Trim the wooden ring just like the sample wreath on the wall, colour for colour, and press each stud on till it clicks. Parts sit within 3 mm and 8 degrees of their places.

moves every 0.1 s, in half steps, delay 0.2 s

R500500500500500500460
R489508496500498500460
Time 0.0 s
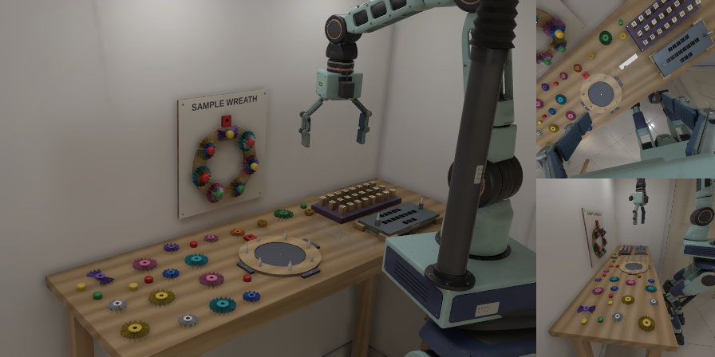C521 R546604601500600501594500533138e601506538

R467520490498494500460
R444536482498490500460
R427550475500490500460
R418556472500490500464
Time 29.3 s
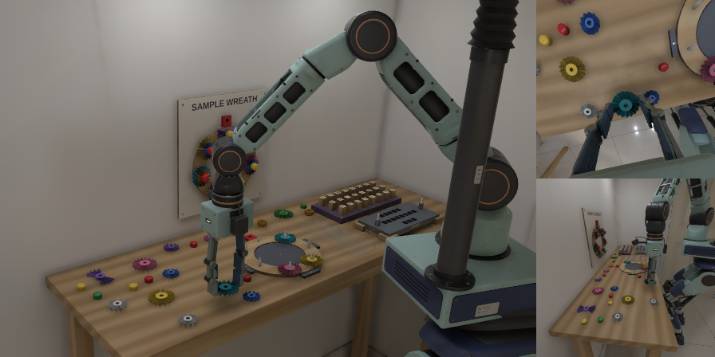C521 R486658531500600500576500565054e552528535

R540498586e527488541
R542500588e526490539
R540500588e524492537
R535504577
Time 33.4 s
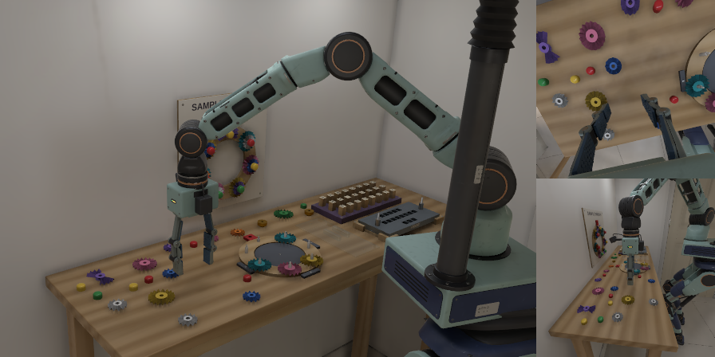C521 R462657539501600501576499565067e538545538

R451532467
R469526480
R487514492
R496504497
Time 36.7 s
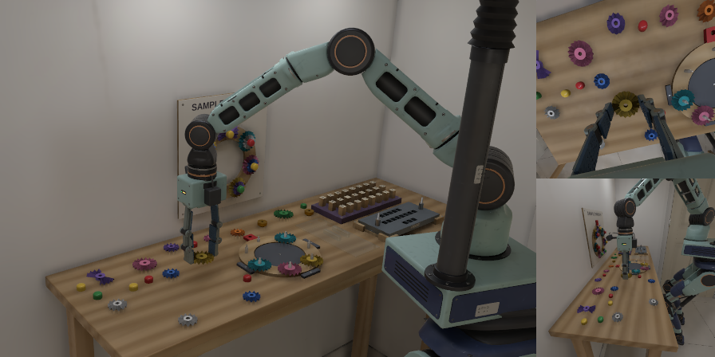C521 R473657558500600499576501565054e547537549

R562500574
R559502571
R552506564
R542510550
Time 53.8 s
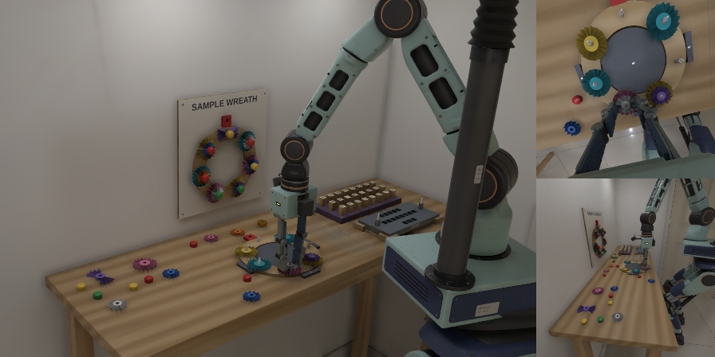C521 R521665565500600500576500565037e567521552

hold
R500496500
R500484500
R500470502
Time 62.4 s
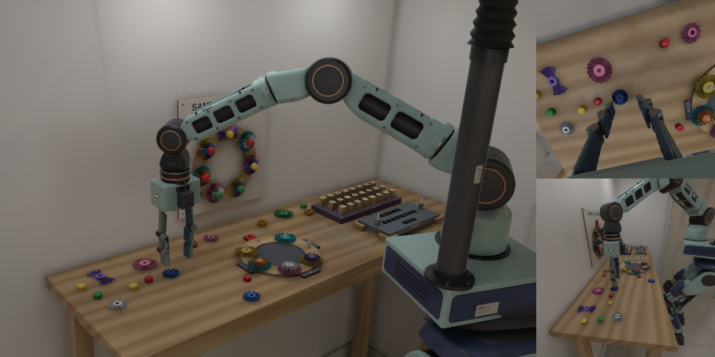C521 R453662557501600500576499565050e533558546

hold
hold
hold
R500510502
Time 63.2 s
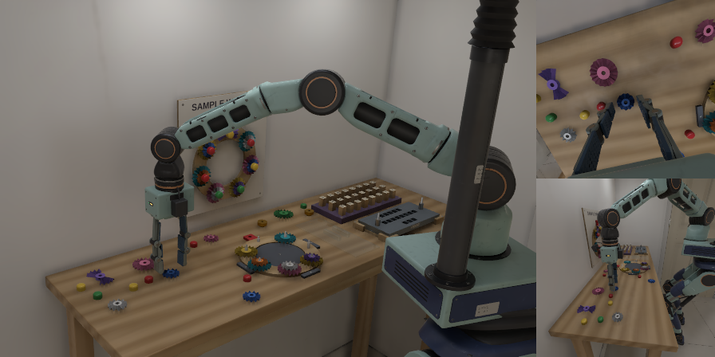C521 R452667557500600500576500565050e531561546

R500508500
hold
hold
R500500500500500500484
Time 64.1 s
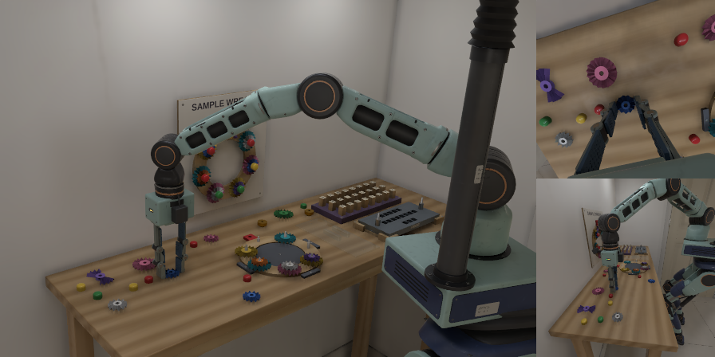C521 R452669557500600500576500565038e531562546

R502456502500500500494
R518448511
R539454523
R562464539
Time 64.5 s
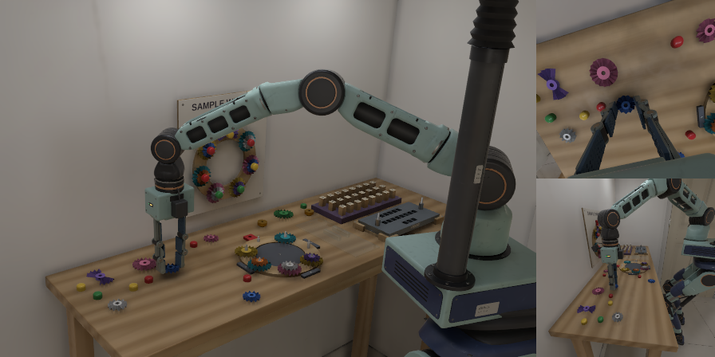C521 R452663557500600500576500565038e533557546

R578480552
R587490558
R590496556
R588500556e553458534
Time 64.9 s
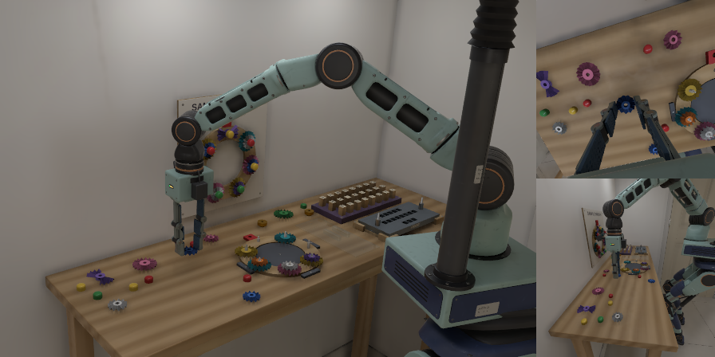C521 R466657566499600500576501565037e544543552

R588502556
R581504550
R568508542
R546510530
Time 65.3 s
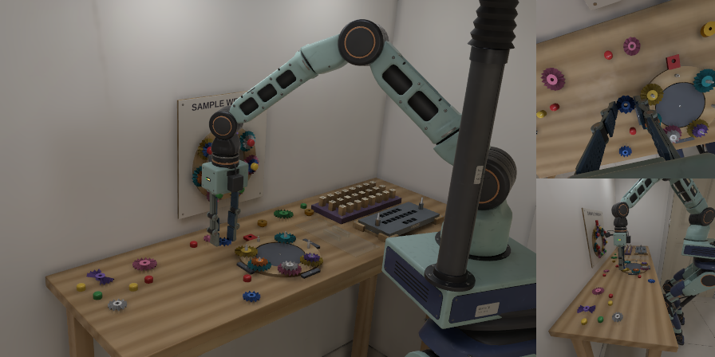C521 R486657579499600500576501565037e555534558

R529510519
R513504508
R504502503
hold
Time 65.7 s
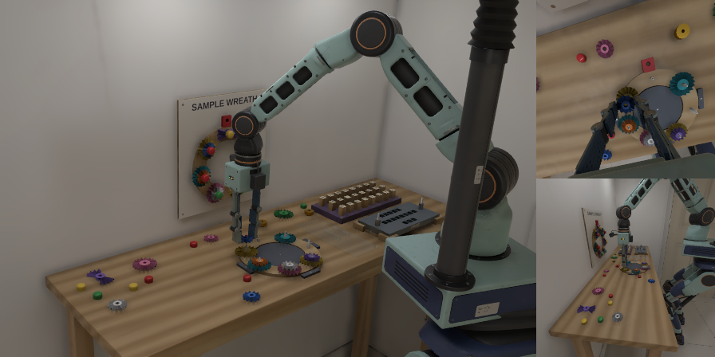C521 R495659584500600500576500565037e558532561

R500500500
R500500500
R500506500
R500514500
R500518500
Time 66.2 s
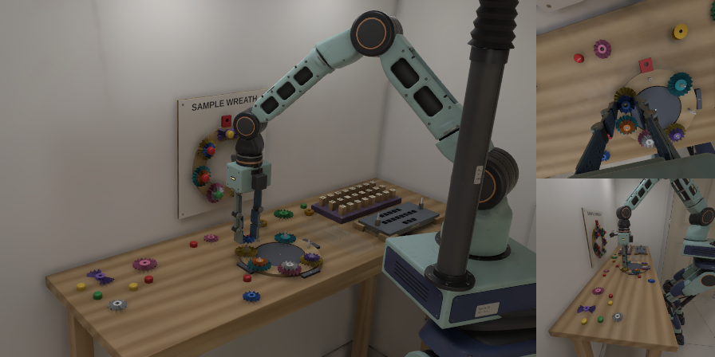C521 R495659584500600500576500565037e558533561

R500520500
R500520500
R500520500
R500512500
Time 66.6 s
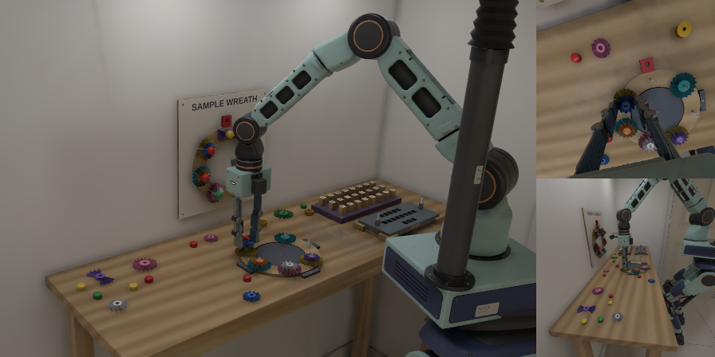C521 R495663585500600500576500565037e556535562

R500506500
hold
hold
hold
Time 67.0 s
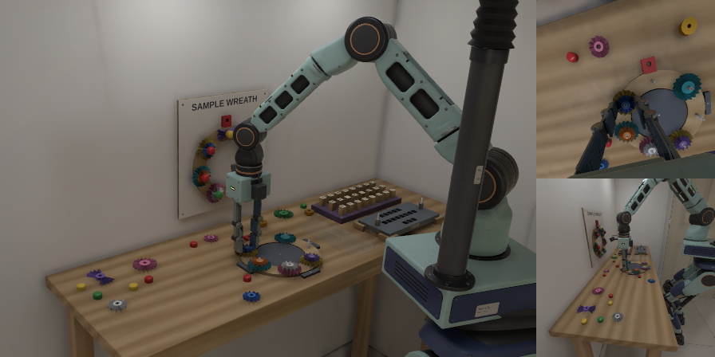C521 R495665585500600500576500565037e555536562

R500500500500500500510
hold
hold
hold
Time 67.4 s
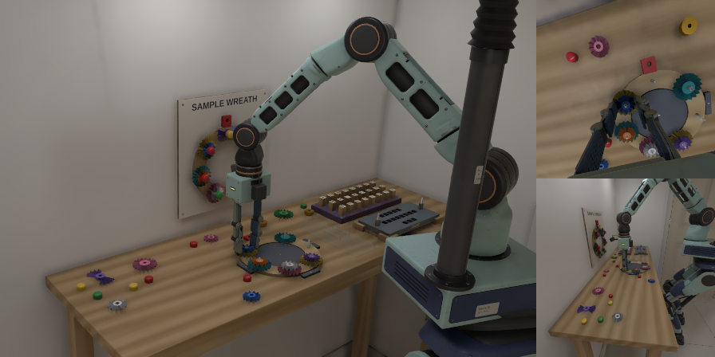C521 R495665585500600500576500565048e555536562

R500492500
R500476500
R505466509
R514466525
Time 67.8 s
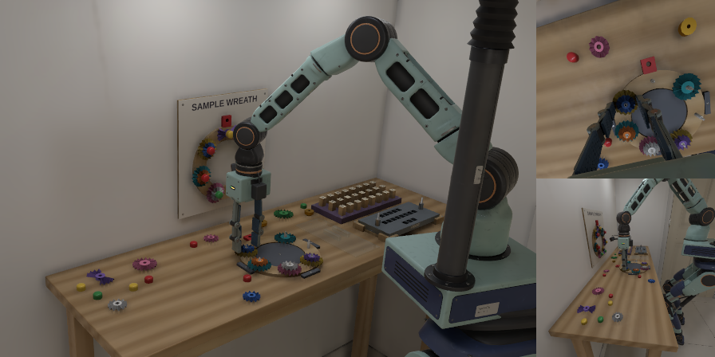C521 R495663585500600500576500565048e556535561

R524474549
R534482571500500502500
R542490584502500502483
R545496589
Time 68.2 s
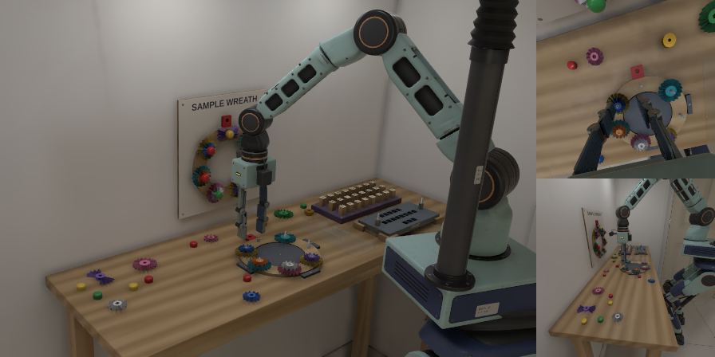C521 R500657594499600500576500565048e562532565

R545500589
R545502589
R545500589502500500500
R545500589
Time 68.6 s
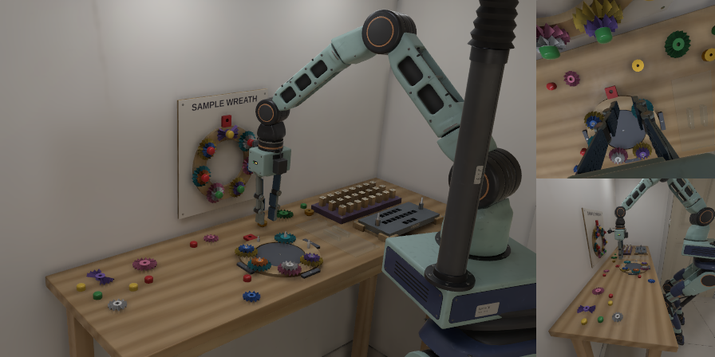C521 R510657614499600501576500565031e568533573

R545500589
R544500587502500502500
R544500587
R544500587
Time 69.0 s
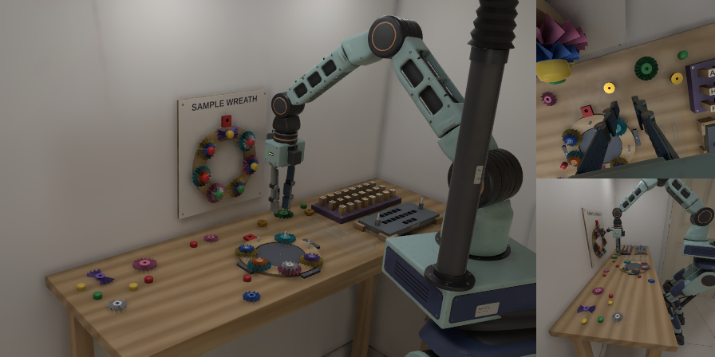C521 R520657633498600501576501565031e573537581

R543502589502500500500
R544500587
R543506582
R538520574
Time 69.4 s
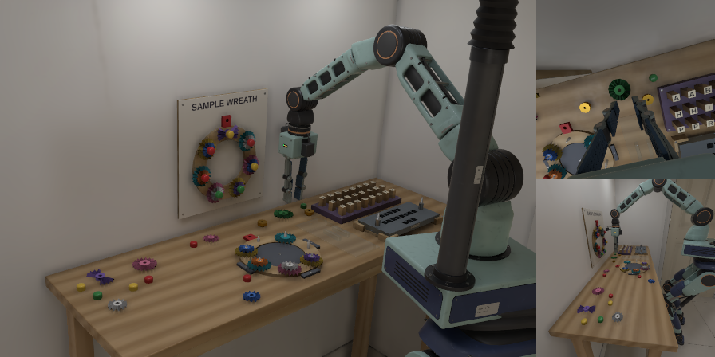C521 R530657652498600502576501565031e578544590

R529528558
R520528538
R509520520
hold
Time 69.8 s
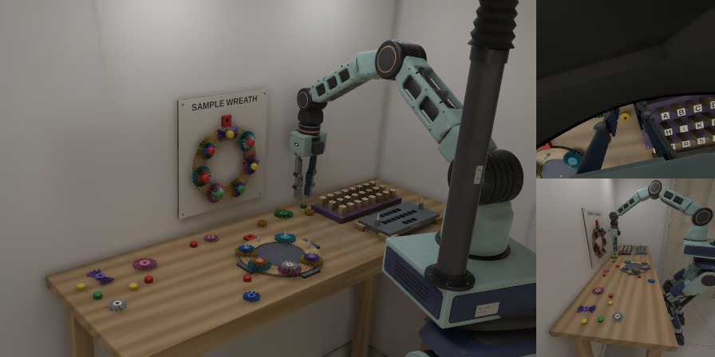C521 R536662665498600502576501565031e580553597

hold
R500498500
hold
R502506500
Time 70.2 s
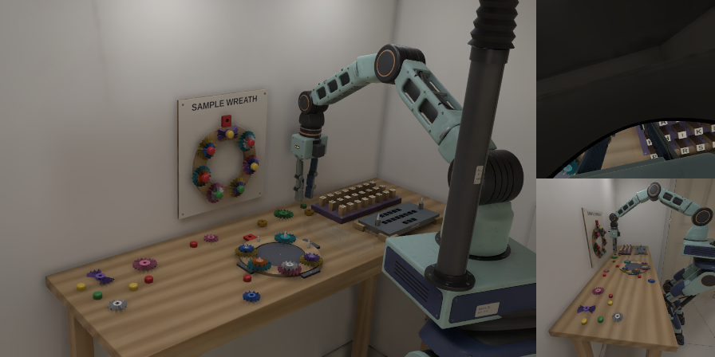C521 R537663666498600502576500565031e580554598

R502516500
R502524500
R500528500
R500522498
R500512500
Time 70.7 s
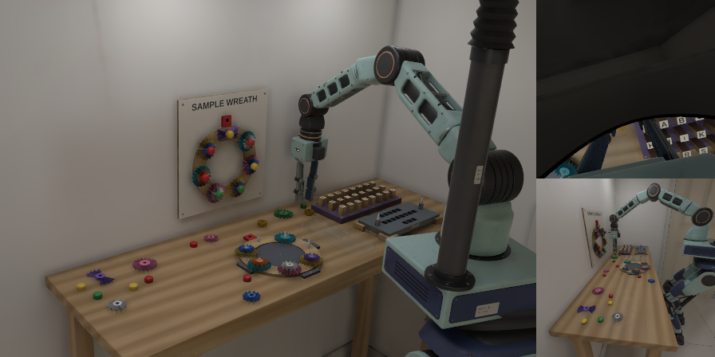C521 R537666666498600502576500565031e580556599

R500504500
hold
R500500500500500500469
hold
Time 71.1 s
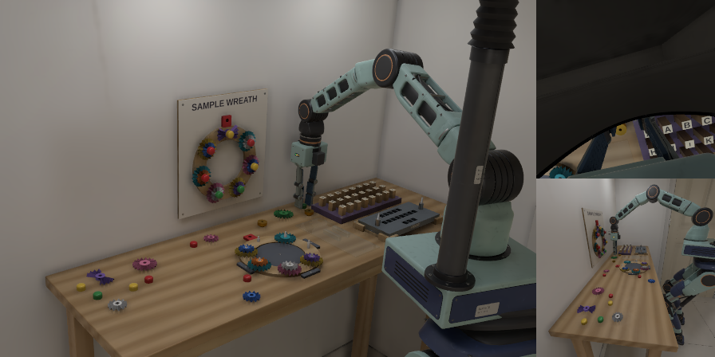C521 R537669666498600502576500565031e579557599

hold
hold
hold
hold
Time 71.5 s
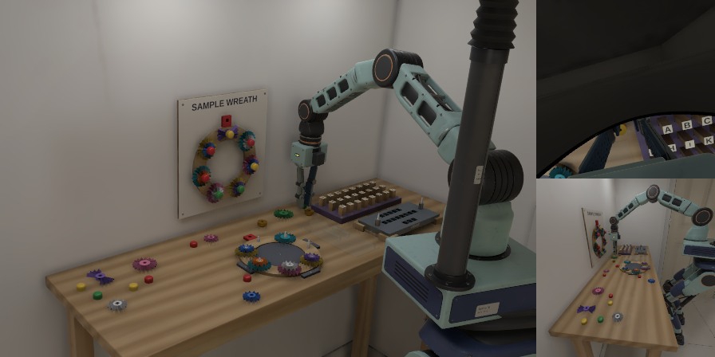C521 R537669666498600502576500565019e580557599

R500496500
R500478500
R500456500
R500448500
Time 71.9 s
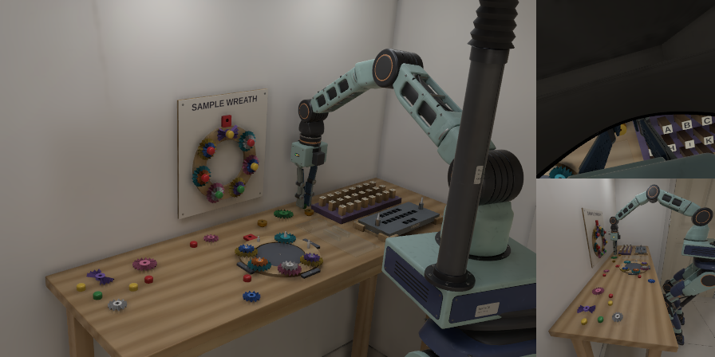C521 R537668666498600502576500565018e580555598

R501454496
R499468480
R500480453
R499490423
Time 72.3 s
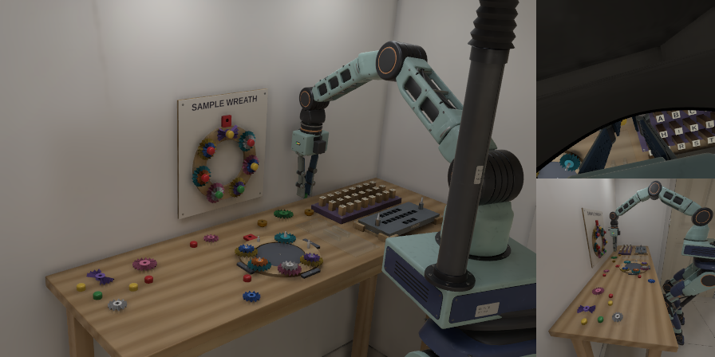C521 R537658665498600503576500565018e581549595

R499496400
R499500390
R499500388
R499500390
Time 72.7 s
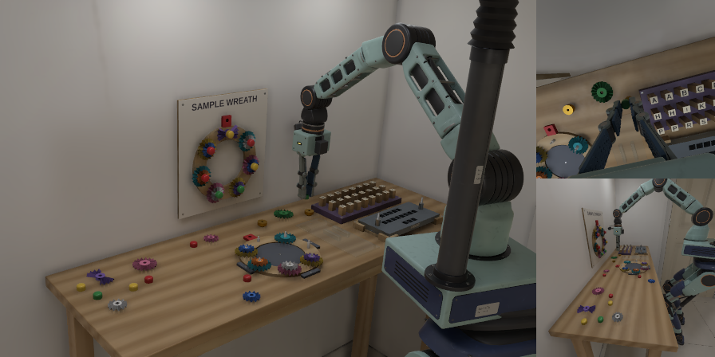C521 R537656647497600503576500565018e582536585

R499500390
R499500390
R498498392
R500500392
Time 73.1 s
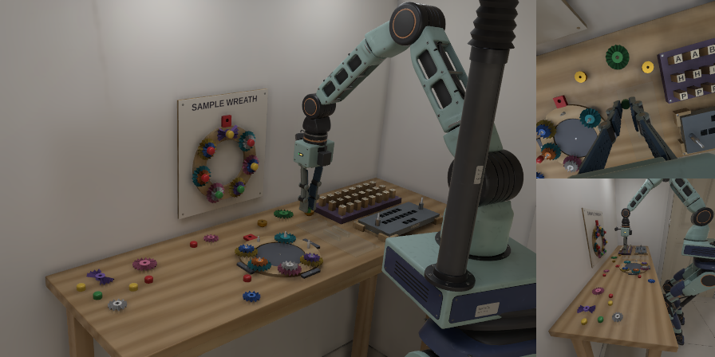C521 R536656623497600503576500565018e582525573

R500500392
R498500392
R498500394
R499504402498500498500
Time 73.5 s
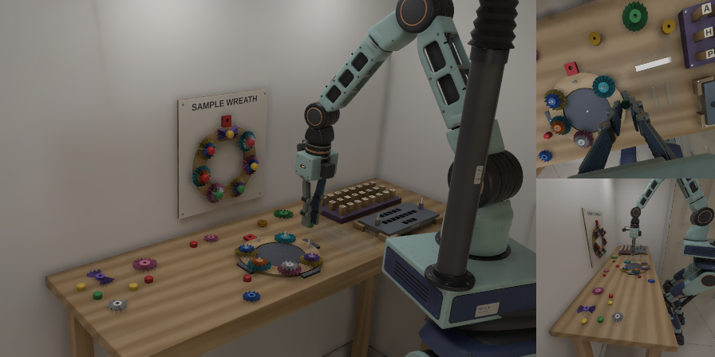C521 R536656599497600503576500565018e582518561

R501510415
R500512441
R500508467
R499504484
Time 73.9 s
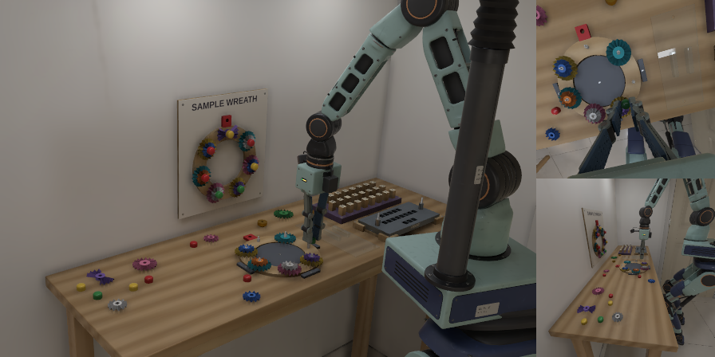C521 R536658579498600503576500565018e581515552

hold
hold
hold
R502508500
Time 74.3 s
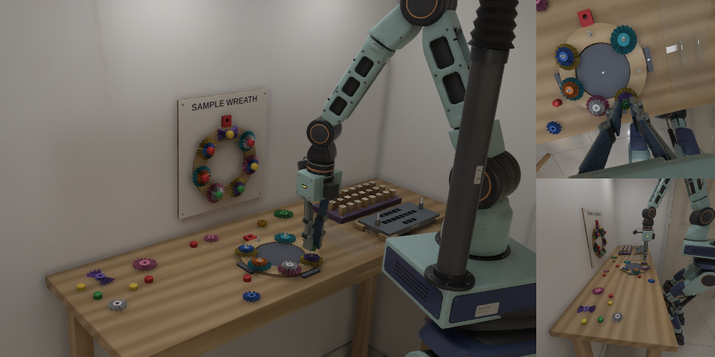C521 R536658576498600502576500565018e580515552

R500514500
R500518500
R500518502
R500518500
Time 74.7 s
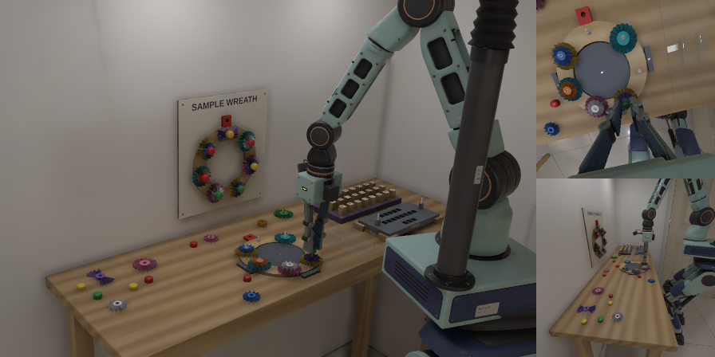C521 R536661576498600502576500565018e579516553

R500516500
R500520500
R500526500
R500528500500500500500
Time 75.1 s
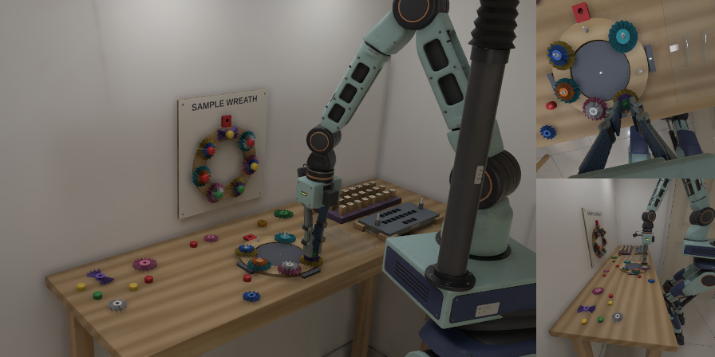C521 R536663576498600502576500565018e577517554

R500524500
R500512500
R500502500
R500500500
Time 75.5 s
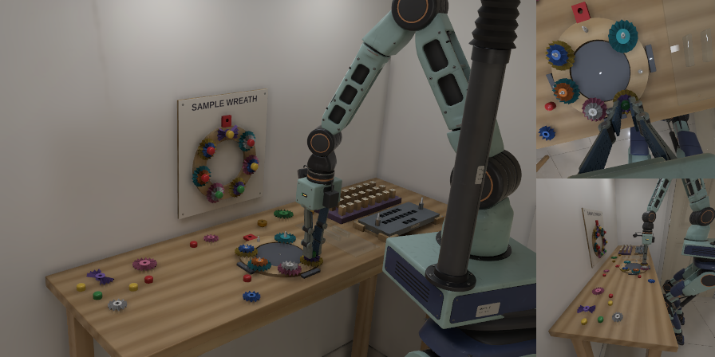C521 R536664576497600503576500565018e576518555

hold
hold
R500500500500500500511
hold
hold
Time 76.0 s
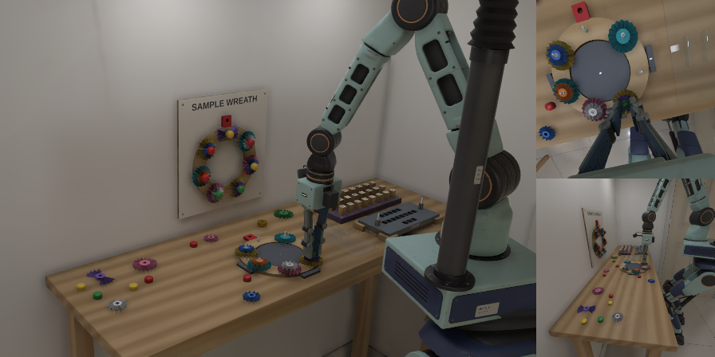C521 R536664576498600503576500565018e577518554

hold
hold
hold
R500490500
R500470500
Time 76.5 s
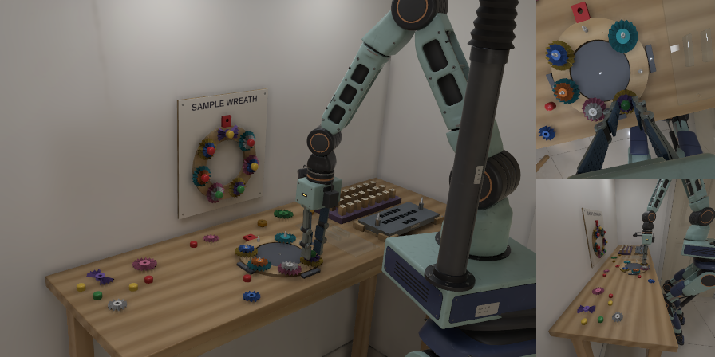C521 R536664576498600502576500565029e577518554

R493462495500504500500
R476472486500510500500
R453486476500514500500
R435496464498516498500
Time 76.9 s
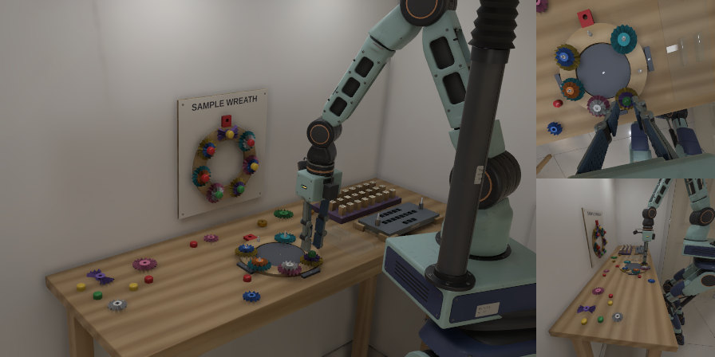C521 R534657575497600503578500562029e580515551

R422500456498518498503e455516492
R419502453498518500500
R420500456498516500500
R418500455498516500500
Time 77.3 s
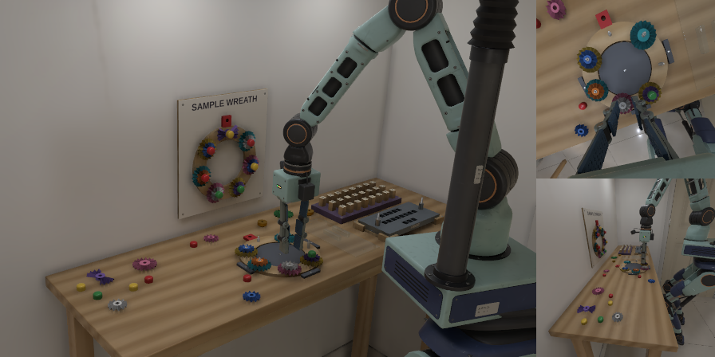C521 R518657566499600502586500552032e571518548

R424508456498518500500
R433520462498518500500
R446528470498514502500
R465528482498510502500
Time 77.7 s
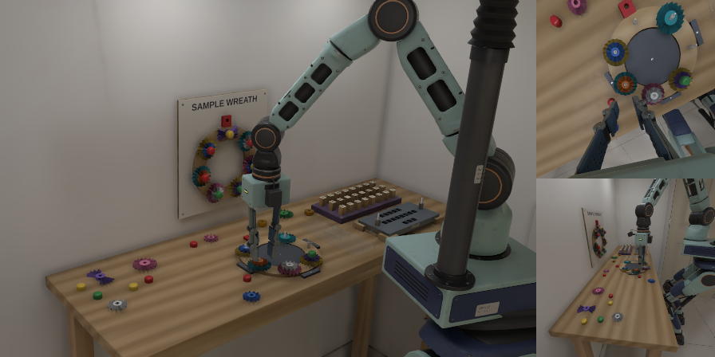C521 R501659557501600501592499540032e560524545

R481520491500508502500
hold
hold
hold
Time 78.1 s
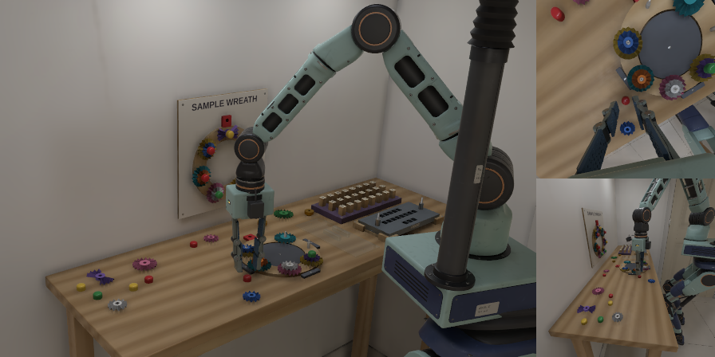C521 R496663554500600500594500534032e555528544

hold
R500512498
R500522498
R500528500
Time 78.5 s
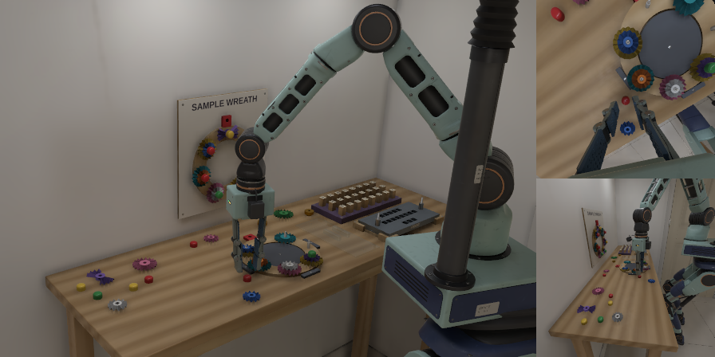C521 R497664554500600500594500535032e554528544

R500524500
R500516500
R500508500
hold
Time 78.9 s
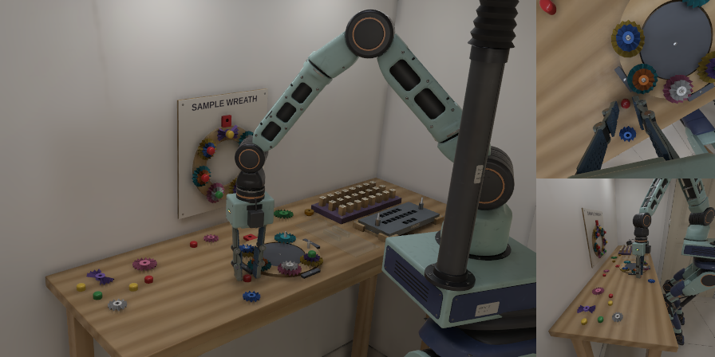C521 R496669554500600500594500535032e552531545

hold
R500500500500500500468
hold
hold
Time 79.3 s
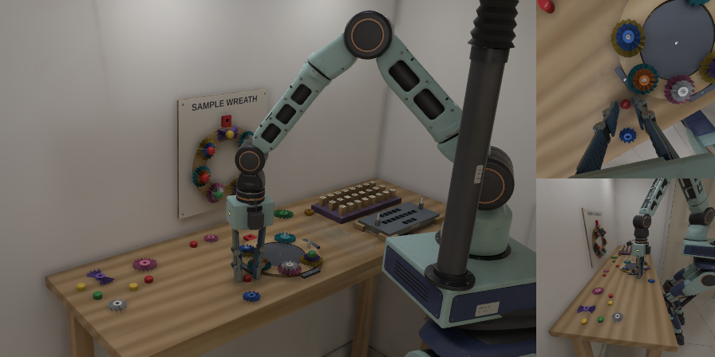C521 R497669554500600500594500535030e552531545

hold
hold
hold
R500496500
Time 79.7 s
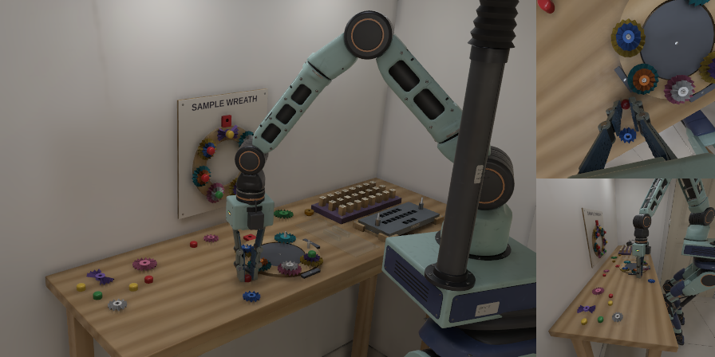C521 R497669554500600500594500535018e552531545

R500476500
R502456502500498500500
R506448511500488500500
R510454522500480500500
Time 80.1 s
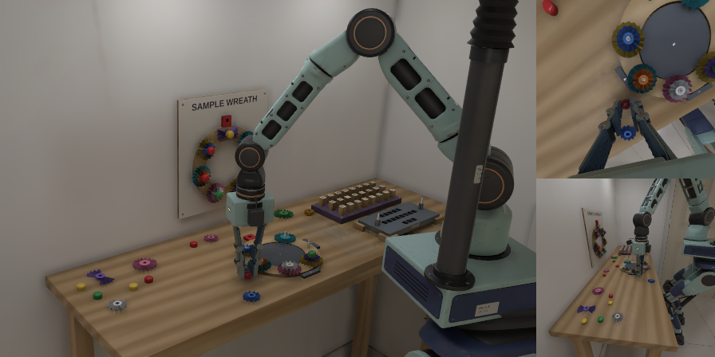C521 R497664554500600500594500535018e554528544

R516468535498476500500
R523482545498474498500
R522496547500472500500
R518506540500474500500
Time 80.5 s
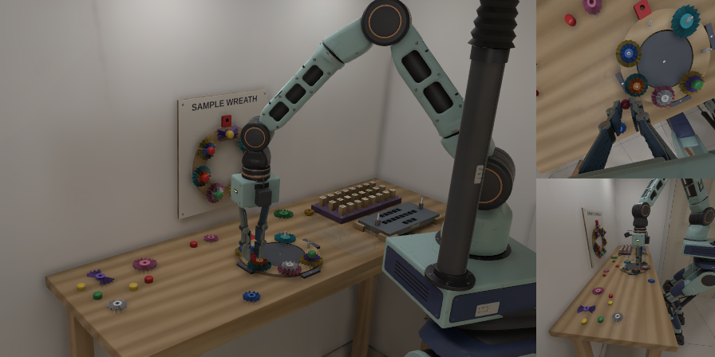C521 R500657562500600500586500551018e561524548

R514510527500480500500
R509510518500486500500
R505506507502492500500
R500502502
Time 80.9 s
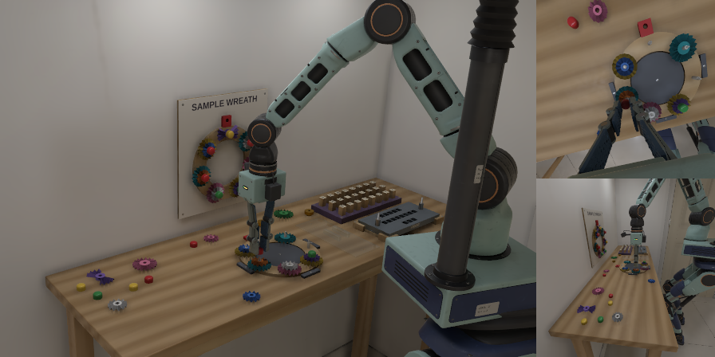C521 R503658568500600500577500564018e563525553

hold
hold
R500506500
R500514498
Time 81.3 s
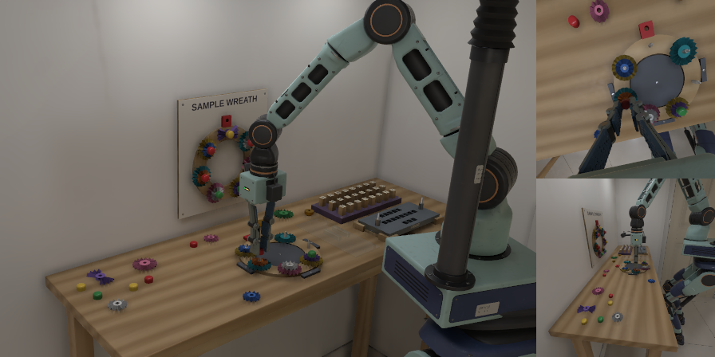C521 R503659568500600500576500565018e562525553

R500518498
R502518500
R502518500
R500518500
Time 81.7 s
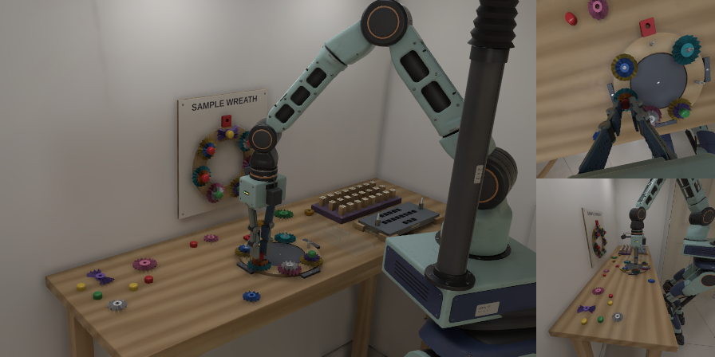C521 R504662568500600500576500565018e561526553

R500518500
R500526500
R500528500
R500526500
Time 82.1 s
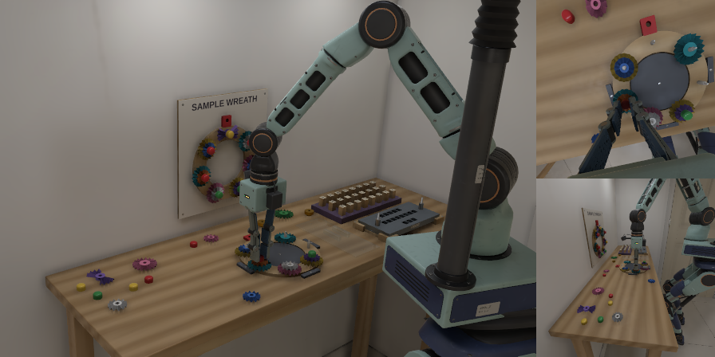C521 R504663568499600501576500565018e560527554

R500514500
R500506500
R500502500
hold
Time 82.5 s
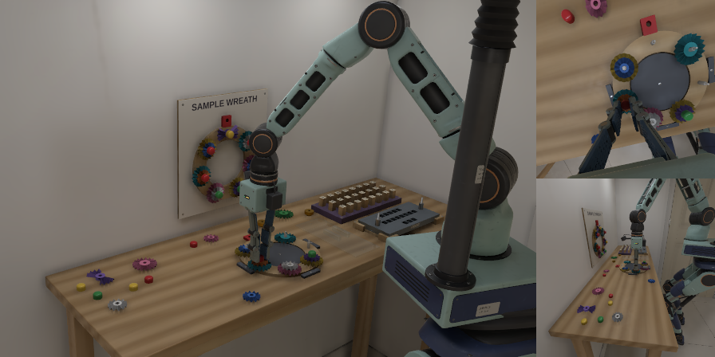C521 R503663568500600500576500565018e560527554

hold
R500502500498500500511
hold
hold
hold
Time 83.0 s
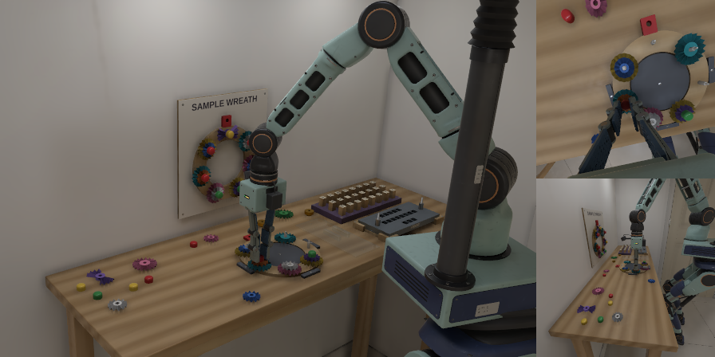C521 R504664568500600500576501565025e560527554

R500492500
R500476500
R489468496
R469474491
